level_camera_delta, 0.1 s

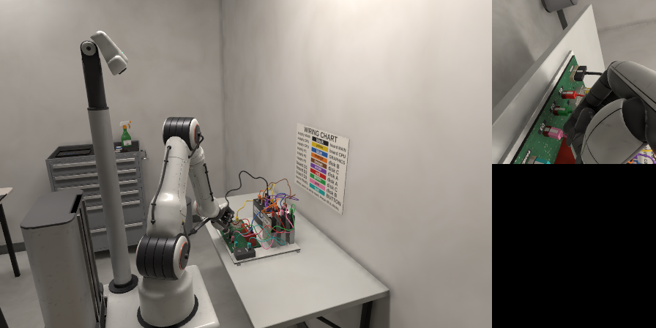R -79 745 1315, 58 79 21, -34 0 94, 0, tips 30 62 114, 24 68 177, 9 62 106, -14 57 94, -32 55 85. Base. Camera 814, 0 29 96, 100 1 0

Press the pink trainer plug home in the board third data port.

R501504501500500500500t501500500i500500500m500500500r500500500l500501500 B500500500
